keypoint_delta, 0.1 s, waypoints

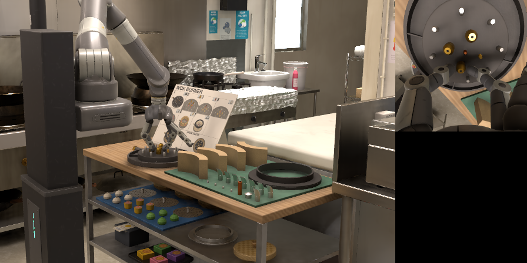R -153 563 2331, 0 100 0, 99 0 15, 24, tips 0 -25 176, 30 124 157, 0 22 178, -30 124 157. Camera 632, 0 21 98, 100 -1 0

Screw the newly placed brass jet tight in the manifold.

R500506500520501503480500497t500508498i500499501m500490498r500498502
